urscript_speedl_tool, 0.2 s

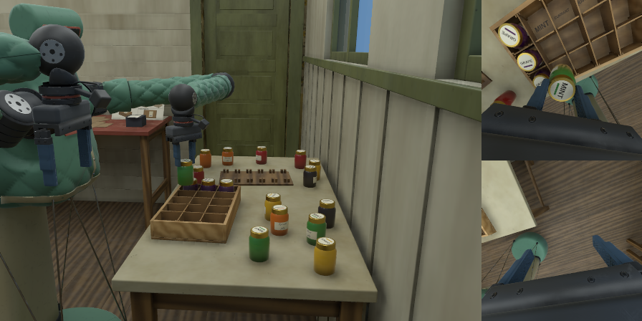R -313 212 727, 0 100 0, -14 0 -99, 110. L -182 356 1317, 0 100 0, -73 0 -68, 46. Base. Camera 526, 0 26 97, 100 0 0

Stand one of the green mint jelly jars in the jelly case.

speedl(in_tool([-0.001, -0.002, -0.002, 0.00, 0.00, 0.00]), a=5) # right
rq_move(0) # right
speedl(in_tool([0.000, -0.001, 0.114, 0.01, 0.02, -0.02]), a=5) # left
rq_move(171) # left
set_base([0.000, 0.000, 0.00])
